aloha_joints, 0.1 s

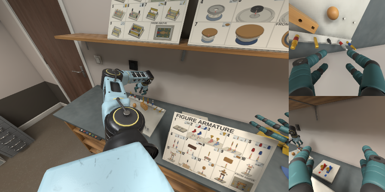R joints 68 -1 -54 42 -53 45 -168, 642 164 337, 21 98 -8, 98 -21 0, 112, tips 19 -66 131, 19 66 131, -19 66 131, -19 -66 131. L joints 78 100 -99 73 -114 69 129, 256 779 144, -17 47 -87, -79 46 41, 44, tips 19 30 131, 19 -30 131, -19 -29 131, -19 30 131. Torso joints 803. Base. Head 72 38. Camera 79 86 655, 24 75 -62, 95 -30 0
[1.361, 1.744, -1.720, 1.275, -1.986, 1.211, 2.244, 0.39, 0.019, 0.030, 0.131, 0.019, -0.030, 0.131, -0.019, -0.029, 0.131, -0.019, 0.030, 0.131, 1.195, -0.025, -0.942, 0.726, -0.929, 0.787, -2.925, 1.00, 0.019, -0.066, 0.131, 0.019, 0.066, 0.131, -0.019, 0.066, 0.131, -0.019, -0.066, 0.131, 0.803, 0.000, 0.000, 0.000, 1.264, 0.668]

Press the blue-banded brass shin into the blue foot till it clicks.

[1.330, 1.758, -1.784, 1.160, -2.002, 1.059, 2.612, 0.40, 0.019, 0.031, 0.131, 0.019, -0.030, 0.131, -0.019, -0.029, 0.130, -0.019, 0.030, 0.131, 1.196, -0.026, -0.942, 0.726, -0.929, 0.787, -2.925, 1.00, 0.019, -0.066, 0.131, 0.019, 0.066, 0.131, -0.019, 0.066, 0.131, -0.019, -0.066, 0.131, 0.803, 0.000, 0.000, 0.000, 1.264, 0.669]
